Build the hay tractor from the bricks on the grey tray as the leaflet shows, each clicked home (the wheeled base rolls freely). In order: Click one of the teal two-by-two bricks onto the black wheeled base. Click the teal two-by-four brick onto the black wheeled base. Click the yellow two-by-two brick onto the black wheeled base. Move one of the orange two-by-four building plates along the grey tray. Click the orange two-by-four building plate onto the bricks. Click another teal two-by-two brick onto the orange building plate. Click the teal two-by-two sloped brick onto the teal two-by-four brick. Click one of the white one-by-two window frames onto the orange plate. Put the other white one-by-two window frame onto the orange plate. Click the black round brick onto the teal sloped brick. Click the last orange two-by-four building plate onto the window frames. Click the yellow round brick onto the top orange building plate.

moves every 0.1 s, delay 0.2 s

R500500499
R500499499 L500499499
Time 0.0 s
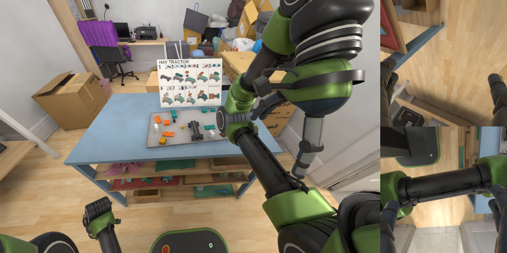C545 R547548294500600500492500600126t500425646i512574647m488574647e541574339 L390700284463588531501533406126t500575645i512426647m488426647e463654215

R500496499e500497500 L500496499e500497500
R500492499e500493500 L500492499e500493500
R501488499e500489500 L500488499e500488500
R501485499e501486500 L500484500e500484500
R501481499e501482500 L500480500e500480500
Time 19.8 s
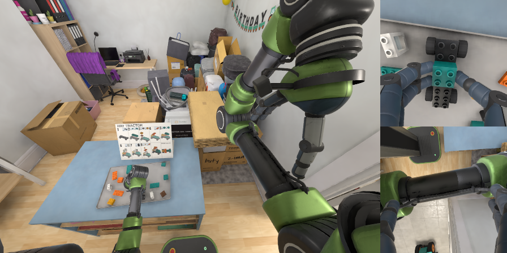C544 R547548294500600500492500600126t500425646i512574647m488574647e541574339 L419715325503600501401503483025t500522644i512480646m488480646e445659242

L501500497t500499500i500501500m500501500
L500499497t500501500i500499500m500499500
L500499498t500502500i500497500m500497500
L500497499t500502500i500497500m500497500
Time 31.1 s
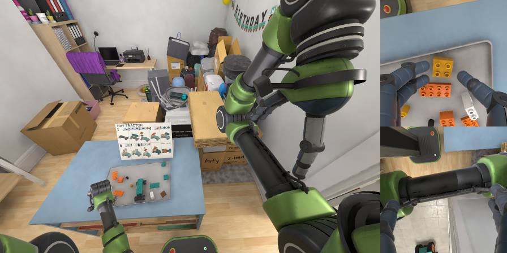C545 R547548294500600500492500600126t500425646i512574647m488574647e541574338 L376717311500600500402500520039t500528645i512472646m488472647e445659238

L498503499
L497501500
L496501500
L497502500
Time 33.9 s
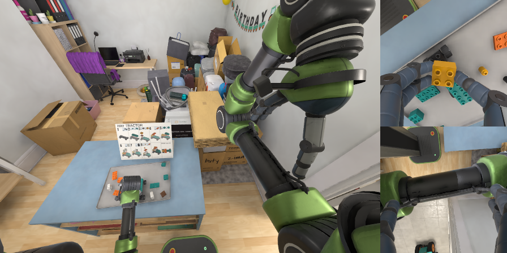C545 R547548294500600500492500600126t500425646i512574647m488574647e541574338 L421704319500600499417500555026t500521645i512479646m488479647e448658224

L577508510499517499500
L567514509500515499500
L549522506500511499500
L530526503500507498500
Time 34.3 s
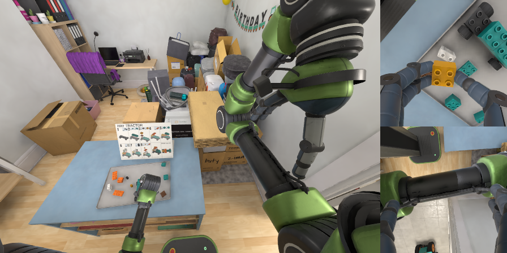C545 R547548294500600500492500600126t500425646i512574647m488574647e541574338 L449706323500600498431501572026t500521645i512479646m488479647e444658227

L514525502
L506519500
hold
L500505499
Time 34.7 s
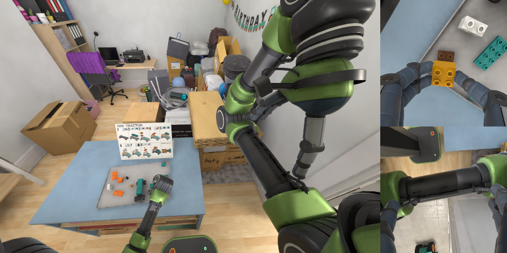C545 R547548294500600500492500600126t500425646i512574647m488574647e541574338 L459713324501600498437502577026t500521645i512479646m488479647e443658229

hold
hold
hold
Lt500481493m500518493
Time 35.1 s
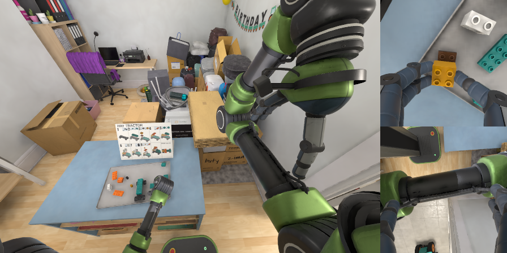C545 R547548294500600500492500600126t500425646i512574647m488574647e541574338 L460716324502600498437502578026t500521645i512479646m488479647e443658229

hold
hold
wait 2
L496500498
L492500497499501500500
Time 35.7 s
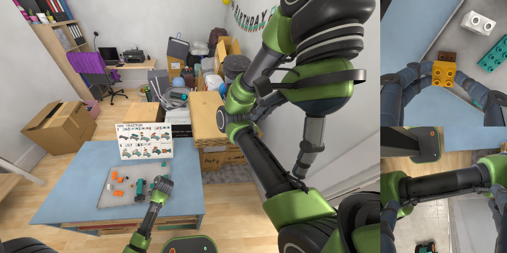C545 R547548294500600500492500600126t500425646i512574647m488574647e541574338 L459716324502600498437502578026t500522645i512479646m488479646e443658229

L492503496
L495506498499500500500
L498509498
L500509499
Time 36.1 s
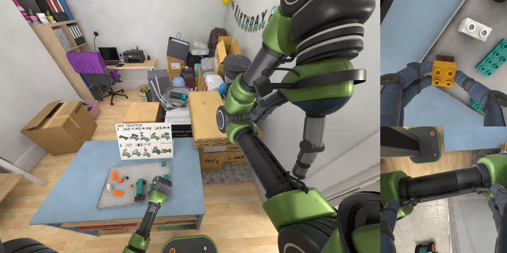C545 R547548294500600500492500600126t500425646i512574647m488574647e541574338 L457716323502600497437503578026t500522645i512479646m488479646e443658228

L500507499
hold
L500502500
L500502499
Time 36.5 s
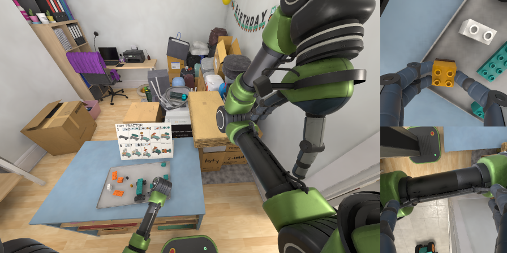C545 R547548294500600500492500600126t500425646i512574647m488574647e541574338 L457719323501600497437503578026t500522645i512479646m488479646e443658228

hold
L500502499
L500502499
L500503499
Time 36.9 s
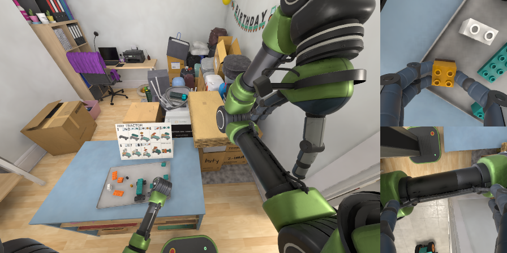C545 R547548294500600500492500600126t500425646i512574647m488574647e541574338 L457720323501600497437503578026t500522645i512479646m488479646e443658228

L500505499
L500507499
L500508499
L500508499
L500507499
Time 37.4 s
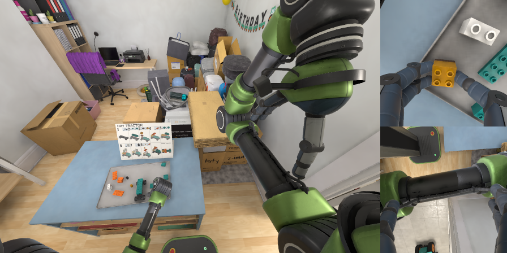C545 R547548294500600500492500600126t500425646i512574647m488574647e541574339 L457721324501600497437503578025t500522645i512479646m488479646e443658229

hold
hold
L500502499t500480492i500517494m500517495
L500497499
L500486499
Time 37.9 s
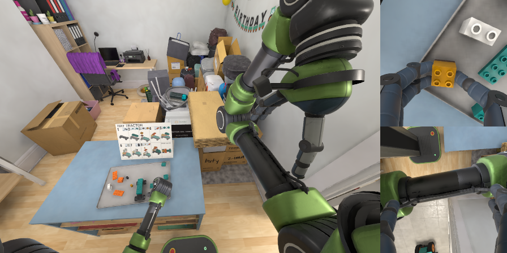C544 R547548294500600500492500600126t500425646i512574647m488574647e541574339 L457721324501600497437503578025t500521644i512479646m488479646e443658230

L498474498500499500500
L488463496500490500500
L476460493500479500500
L464466491500470500500
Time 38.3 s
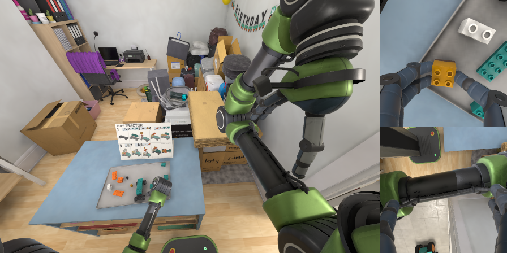C545 R547548294500600499492501600126t500425646i512574647m488574647e541573338 L457716323502600497436503577026t500521644i512479646m488478646e443658228

L457475490500464500500
L454483490500461500500
L453489491500460501500
L452493490500460501500
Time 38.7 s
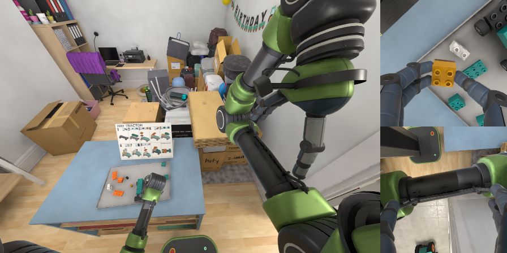C545 R547548294500600500492500600126t500425646i512574647m488574647e541574339 L445706321503600498415504552026t500521644i512479646m488478646e445658228

L453496490499460501500
L458500490499464501500
L465503492499470501500
L474507494500478501500
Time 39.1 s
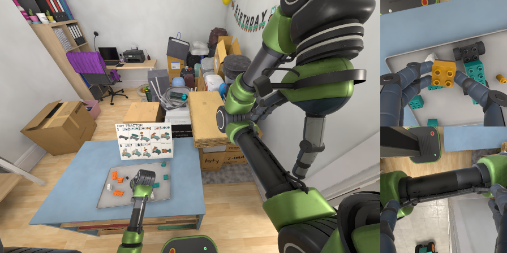C545 R547548294500600500492500600126t500425646i512574647m488574647e541574338 L430704318504600499401504509026t500521644i512479646m488478646e446658231

L483509495500486501500
L490507497500492501500
hold
hold
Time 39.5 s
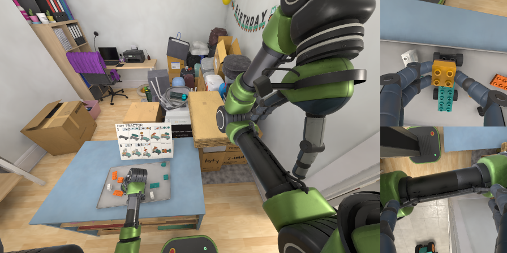C545 R547548294500600500492500600126t500425646i512574647m488574647e541573338 L422705316504600500401504486026t500521644i512479646m488478646e446659233

hold
hold
L501505499500500499500
L500511498
L500513498
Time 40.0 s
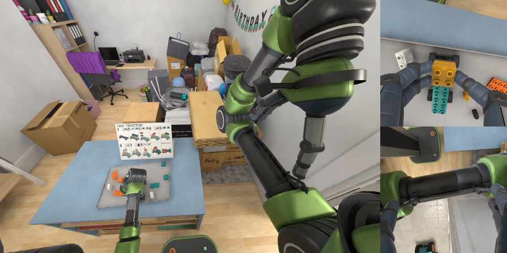C545 R547548294500600500492500600126t500425646i512574647m488574647e541574338 L421707316503600500402503483026t500521644i512479646m488478646e446659234

L500511499501500499500
L500507501
L500504501
L500502501
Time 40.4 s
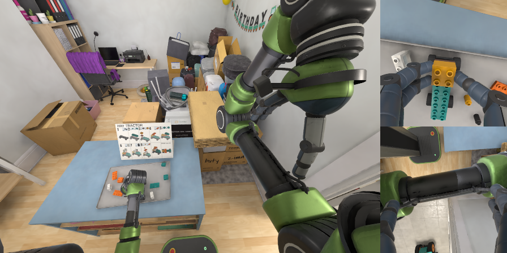C545 R547548294500600500492500600126t500425646i512574647m488574647e541574338 L421710316504600500402504483026t500521644i512479646m488478646e447659233

L500501500
L500501500
L500501499
L500501499
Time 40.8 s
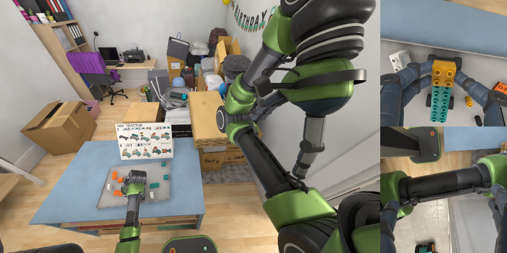C545 R547548294500600500492500600126t500425646i512574647m488574647e541574338 L421712316505600501402505483026t500521644i512479646m488478646e446659233

L500502499
L500502499
L500503499
L500505499
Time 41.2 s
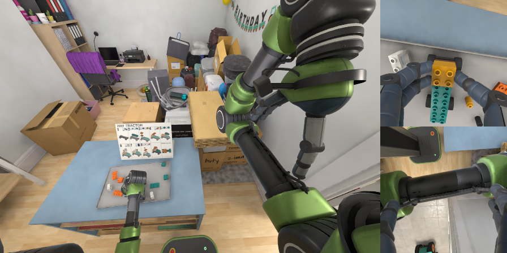C545 R547548294500600500492500600126t500425646i512574647m488574647e541574338 L421712316505600501402505483026t500521644i512479646m488478646e446659233

L500506499
L500508499m500518493
L500509499
L500508499
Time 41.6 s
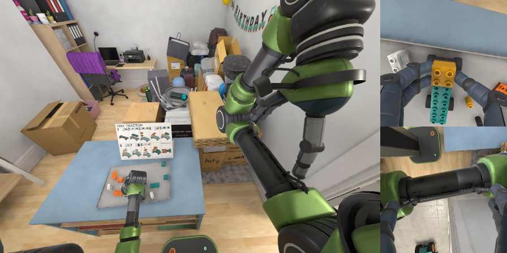C545 R547548294500600500492500600126t500425646i512574647m488574647e541574339 L420713317504600501402505483025t500521644i512479646m488478646e446659234

hold
hold
hold
hold
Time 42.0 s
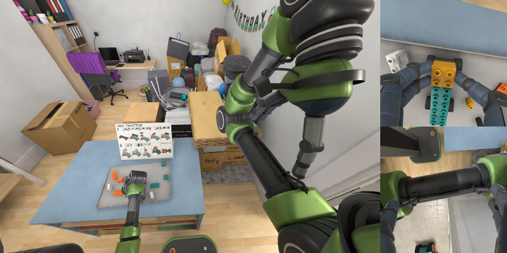C544 R547548294500600500492500600126t500425646i512574647m488574647e541574339 L420713317504600501402504483025t500521644i512479646m488478646e446659234

L500503498t500490497i500509498m500509498
L501501497t500501500i500501500m500501500
L501500498t500501500i500499500m500499500
L500499498t500502500i500497500m500497500
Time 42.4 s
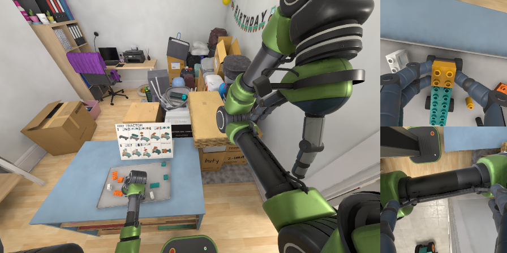C544 R547548294500600500492500600126t500425646i512574647m488574647e541574339 L420713317504600501402505483026t500521644i512478646m488478646e446659234

L500497498t500502500
L500495498i500498500m500498500
L500492499
L500489499t500502501i500498500m500499500
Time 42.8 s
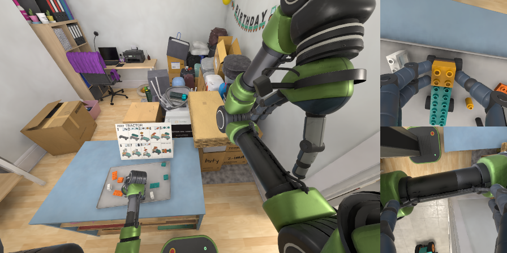C545 R547548294500600500492500600126t500425646i512574647m488574647e541573338 L421713316505600501402505483032t500525644i512475646m488475646e447659233

L500488499t500502501m500499500
L500488499t500503501m500499500
hold
hold
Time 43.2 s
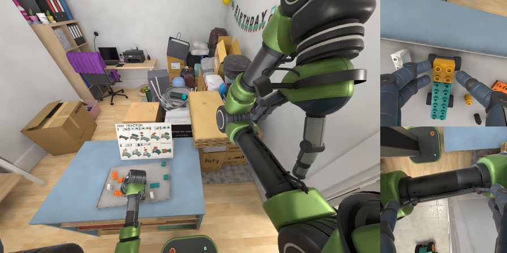C545 R547548294500600500492500600126t500425646i512574647m488574647e541573338 L420710316505600501402505483035t500526645i512474646m488474646e446659233

hold
Lm500499500
L501499500
hold
Lt500503501i500497501m500497501
Lt500514504i500486504m500486504
Lt500529504i500474503m500470504
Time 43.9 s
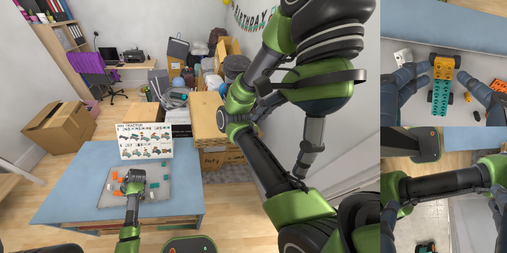C545 R547548294500600500492500600126t500425646i512574647m488574647e541574338 L421708317505600501402505483038t500528645i512473646m488473646e446659234

Lt500538500i500462500m500465500
Lt500534497i500465497m500467497
Lt500521496i500477496m500479496
hold
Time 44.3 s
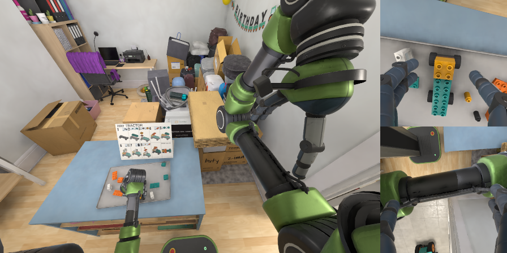C545 R547548294500600500492500600126t500425646i512574647m488574647e541574338 L421708317505600501402505483089t500554650i512449650m488447651e446659234

hold
hold
L499492499t500492500i500508500m500508500
L497485499500501500500t500488500i500512500m500511500
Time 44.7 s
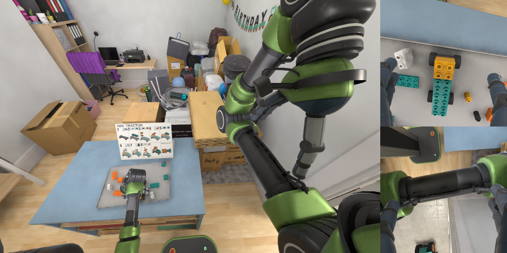C545 R547548294500600500492500600126t500425646i512574647m488574647e541574338 L421708317505600501402505483126t500575646i512426647m488427647e446659234

L485483502500503501500i500511500m500511500
L472485504500506501500t500490499i500511499m500510499
L462492506500509502500t500490499i500511499m500510499
L457498507500510502500t500489500i500511500m500510500
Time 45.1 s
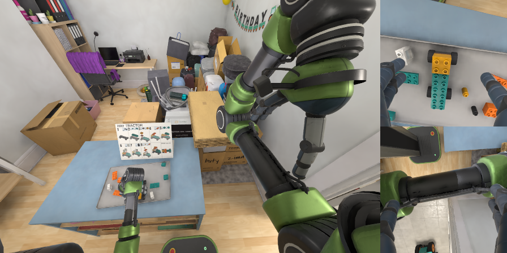C545 R547548294500600500492500600126t500425646i512574647m488574647e541574338 L418704317504600501401504485108t500563646i512438647m488438647e446659234

L456504507500511502500t500489500i500513499m500512500
L455507507500511502500t500488497i500513495m500512497
L456510506500510502500t500489494i500513491m500511494
L457512507501510502500t500487487i500513485m500513486
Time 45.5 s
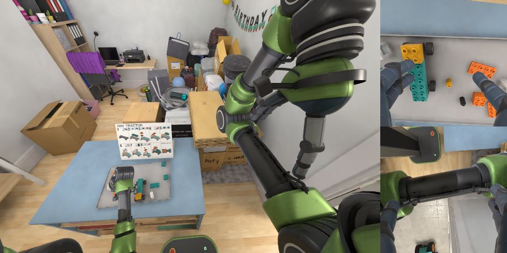C545 R547548294500600500492500600126t500425646i512574647m488574647e541574338 L402704320503600500400503498076t500548645i512456645m488454646e445659239

L458516507501510502500t500491493i500502499m500505497
L461519506501509502500t500492498i500503500m500505499
L469521504501507502500t500496494i500502496m500503494
L479522502501505502500t500496498i500505496m500504497
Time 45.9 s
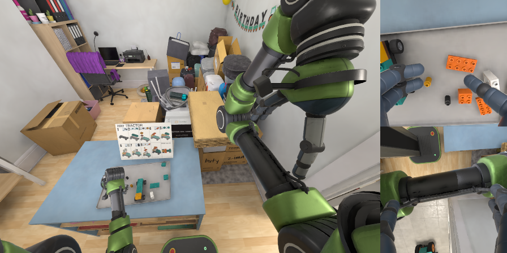C545 R547548294500600500492500600126t500425646i512574647m488574647e541573338 L388709323502600500400502509054t500535636i512465638m488464639e443658243

L489519501t500502496i500499496m500499496
L496514500t500500499i500499500m500499500
L499508499t500494497i500504499m500505498
Lt500500499i500500499m500500499
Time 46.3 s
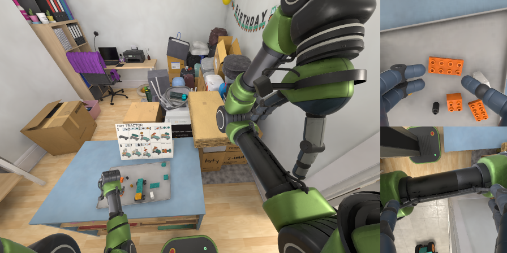C545 R547548294500600500492500600126t500425646i512574647m488574647e541573338 L383715323500600500401500513048t500533633i512468633m488467635e442658245

L500501499500500500500t500495498i500504498m500504499
Lt500503499i500499498m500499497
hold
hold
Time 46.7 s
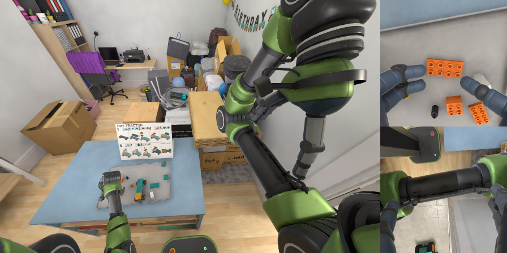C545 R547548294500600500492500600126t500425646i512574647m488574647e541573338 L383717323500600500401500514042t500529630i512471631m488470633e442658245

hold
Li500499500
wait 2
L498489503500498500500t500496500i500505500m500505500
L494480509500495500500
L483479527500486500500t500495500i500505500m500505500
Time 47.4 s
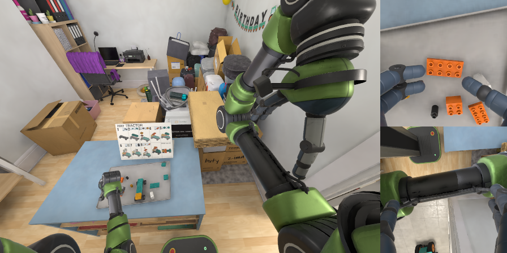C545 R547548294500600500492500600126t500425646i512574647m488574647e541574338 L383717323500600500401500514047t500532630i512469631m488469630e442658245

L473485544500477500500t500498499i500501500m500501500
L465496557500471500500t500493497i500504499m500504499
L462504561500469500500t500497499i500502500m500502500
L465511554500472500500t500493497i500506498m500505498
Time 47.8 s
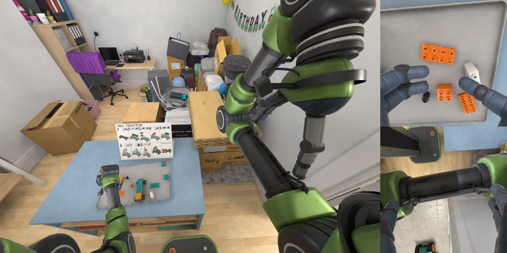C545 R547548294500600500492500600126t500425646i512574647m488574647e541574339 L376712333500600500400500496037t500528629i512473631m488474630e433655261

L472513544500477501500t500501501i500500501m500500501
L481514528500484501500
L489513517500490501500i500498501
hold
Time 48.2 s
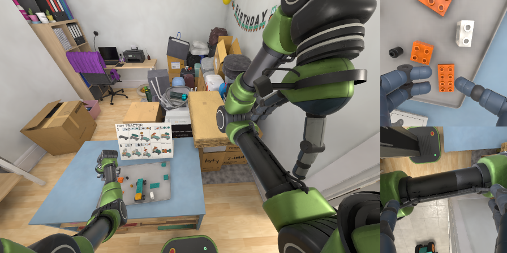C545 R547548294500600500492500600126t500425646i512574647m488574647e541573338 L366716350500600500406500466029t500523628i512477630m488477630e422643282

L499504503
hold
hold
hold
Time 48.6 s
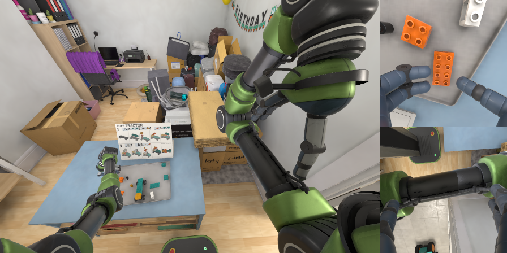C545 R547548294500600500492500600126t500425646i512574647m488574647e541573338 L363719354500600500408500460032t500525629i512476631m488476631e419639287

hold
hold
hold
L502498498
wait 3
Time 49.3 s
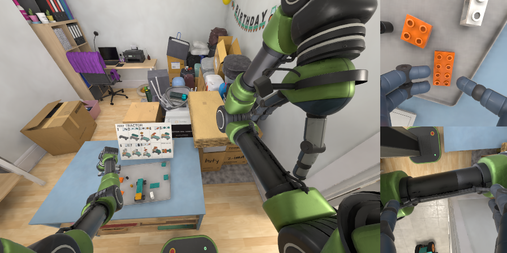C545 R547548294500600500492500600126t500425646i512574647m488574647e541573338 L363719354500600500408500460032t500525629i512476631m488476631e419639287

hold
L501501501
L501505503
L501510503
L501515502
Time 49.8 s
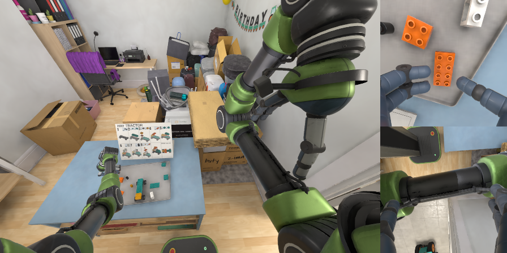C545 R547548294500600500492500600126t500425646i512574647m488574647e541573338 L364719354500600500408500460032t500525629i512476631m488476631e419639288

L501517500
L501515499
L501511499
L501506498t500496501i500504500m500505500
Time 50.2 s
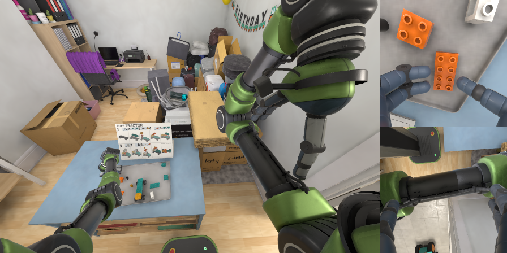C545 R547548294500600500492500600126t500425646i512574647m488574647e541573338 L364723355500600500408500460032t500525629i512476631m488476631e418637290

L500503499i500505500
Lt500495500i500505500m500505500
L501501499t500500499i500505500m500505500
Lt500499499i500501499m500501499
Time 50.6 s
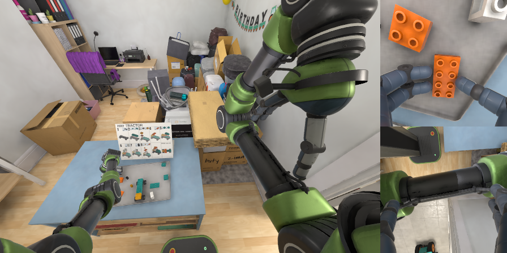C545 R547548294500600500492500600126t500425646i512574647m488574647e541573338 L364727355500600500408500460027t500523630i512478631m488479631e417635292

Lt500496498i500502498m500503498
Li500501499
hold
hold
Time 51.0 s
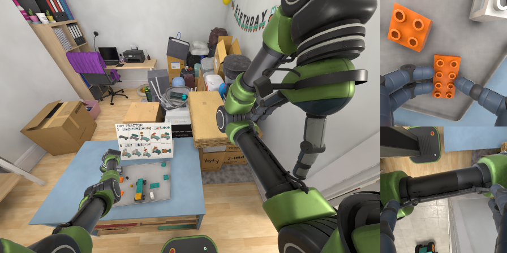C545 R547548294500600500492500600126t500425646i512574647m488574647e541573338 L363727355500600500408500460024t500521629i512480630m488480630e417634293

L501499498
hold
L501499498
L501499498
L501498498
hold
L501498498i500502500
L501495498t500498499i500502499m500503499
L502485498t500497499i500503499
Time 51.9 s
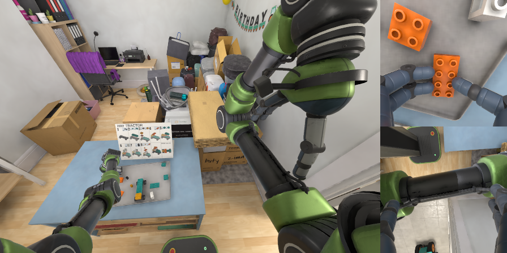C545 R547548294500600500492500600126t500425646i512574647m488574647e541573338 L363727355500600500408500460021t500519628i512480630m488480630e417635292

L507474499t500496499m500504499
L527471502i500503499
L551476504t500495498i500504499
L569485505t500494497m500505498
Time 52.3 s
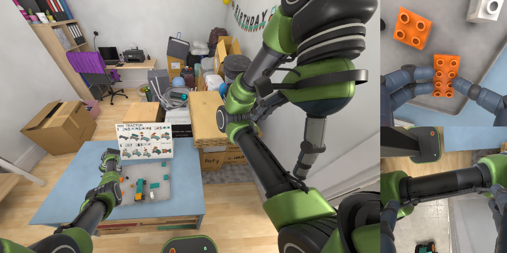C545 R547548294500600500492500600126t500425646i512574647m488574647e541573338 L365722355500600500408500460021t500519628i512481630m488481630e420639288

L578492506
L580498506i500504498
L580503507
L579507507
